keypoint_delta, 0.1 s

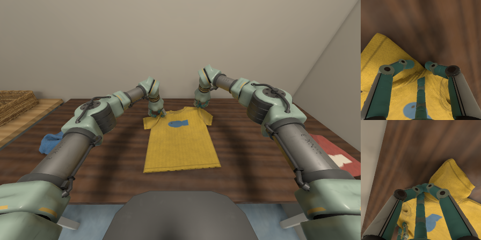R 123 418 633, 0 92 38, -1 38 -92, 0, tips 0 -2 146, 6 5 148, -8 3 148. L -141 478 621, 0 95 31, 0 -31 95, 30, tips 0 19 147, 22 -12 146, -22 -12 146. Base. Head 0 40. Camera 1297, 0 65 76, 100 0 0

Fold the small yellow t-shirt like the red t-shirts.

R500500500500480551499521450t500531474i461477458m540478458 L501502499500502493500496509t500495500i496502500m504502500 B500500500
